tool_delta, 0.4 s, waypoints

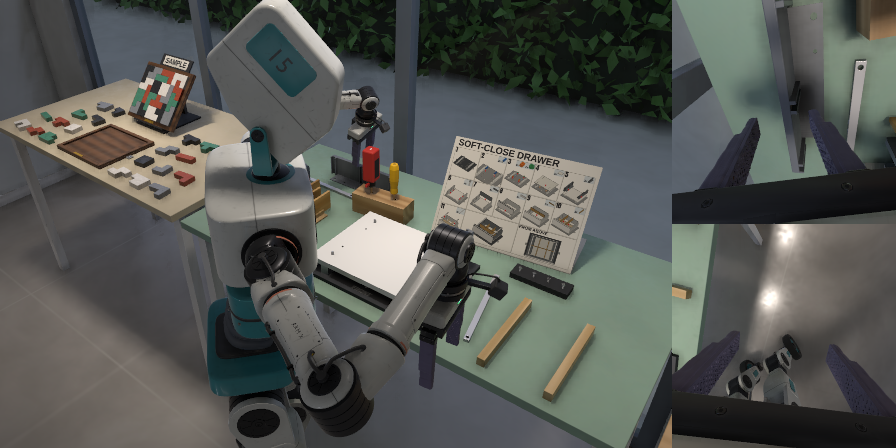R 162 814 756, 0 100 0, -53 0 -85, 110. L 56 935 1804, -6 95 32, -63 21 -74, 63. Base. Camera 1027, -2 56 83, 100 4 0

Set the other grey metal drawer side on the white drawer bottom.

R500500500 L514511557501499501500 B500500500
